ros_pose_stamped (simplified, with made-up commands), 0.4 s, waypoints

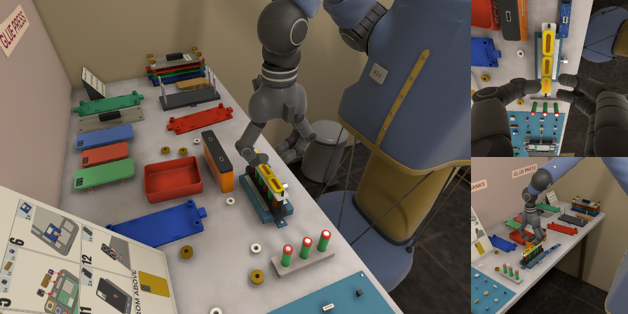R 614 148 141, -1 3 -100, -100 1 1, 26, tips 0 -25 158, 15 23 160, -15 23 160. Camera 842 524 530, -26 -70 -66, -93 37 -2
pose: {position: {x: 0.6142, y: 0.1479, z: 0.1411}, orientation: {x: -0.705, y: 0.709, z: 0.013, w: 0.008}}
gripper: {position: 0.0259}
thumb: {thumb_x: 0.0000, thumb_y: -0.0252, thumb_z: 0.1581}
index: {index_x: 0.0152, index_y: 0.0232, index_z: 0.1596}
middle: {middle_x: -0.0152, middle_y: 0.0233, middle_z: 0.1596}

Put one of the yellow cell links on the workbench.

pose: {position: {x: 0.6204, y: 0.1776, z: 0.1170}, orientation: {x: -0.705, y: 0.710, z: 0.001, w: 0.001}}
gripper: {position: 0.0258}
thumb: {thumb_x: 0.0000, thumb_y: -0.0253, thumb_z: 0.1580}
index: {index_x: 0.0152, index_y: 0.0231, index_z: 0.1597}
middle: {middle_x: -0.0152, middle_y: 0.0232, middle_z: 0.1597}
